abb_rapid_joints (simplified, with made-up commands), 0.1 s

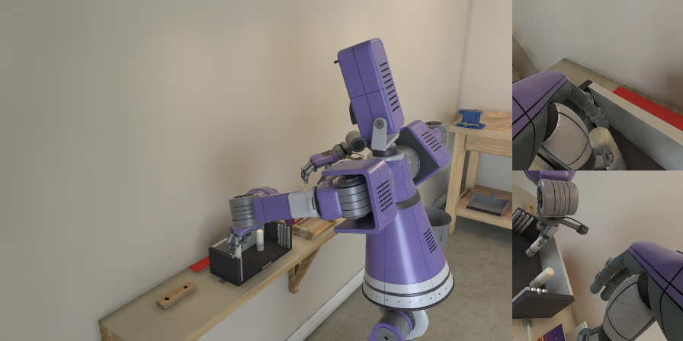R joints 54 88 -49 133 80 -31 -9, 391 -211 263, 36 11 -93, 56 77 31, 44, tips 15 17 124, 24 76 125, 6 76 125, -10 40 66. L joints 84 23 -102 94 38 -102 148, 502 117 91, 26 0 -97, -40 -91 -11, 20, tips 15 -29 124, 24 -64 126, 6 -64 125, -10 -40 61. Torso joints 528. Base. Camera -498 1185 941, 60 -71 -36, -77 -64 -3
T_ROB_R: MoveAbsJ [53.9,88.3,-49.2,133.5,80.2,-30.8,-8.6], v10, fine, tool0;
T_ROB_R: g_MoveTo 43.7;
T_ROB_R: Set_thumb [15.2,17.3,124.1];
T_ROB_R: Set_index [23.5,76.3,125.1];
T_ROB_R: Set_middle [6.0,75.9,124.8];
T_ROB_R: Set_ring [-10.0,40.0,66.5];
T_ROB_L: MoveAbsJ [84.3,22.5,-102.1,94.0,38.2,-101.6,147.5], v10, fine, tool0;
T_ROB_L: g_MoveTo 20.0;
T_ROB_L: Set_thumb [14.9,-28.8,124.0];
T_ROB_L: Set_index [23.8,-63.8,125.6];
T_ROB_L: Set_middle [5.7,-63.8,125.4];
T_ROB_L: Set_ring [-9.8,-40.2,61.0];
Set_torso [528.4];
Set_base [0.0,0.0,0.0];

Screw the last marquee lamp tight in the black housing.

T_ROB_R: MoveAbsJ [54.0,88.3,-49.1,133.5,80.1,-30.9,-8.4], v10, fine, tool0;
T_ROB_R: g_MoveTo 44.2;
T_ROB_R: Set_thumb [15.3,17.0,124.2];
T_ROB_R: Set_index [23.4,76.4,125.1];
T_ROB_R: Set_middle [6.0,76.1,124.9];
T_ROB_R: Set_ring [-10.0,40.0,66.6];
T_ROB_L: MoveAbsJ [88.4,27.3,-109.8,102.1,30.2,-92.0,136.2], v400, fine, tool0;
T_ROB_L: g_MoveTo 5.2;
T_ROB_L: Set_thumb [15.9,-44.8,120.0];
T_ROB_L: Set_index [22.8,-55.8,122.6];
T_ROB_L: Set_middle [6.3,-56.0,122.1];
T_ROB_L: Set_ring [-9.8,-40.2,58.9];
Set_base [0.1,-0.1,0.0];
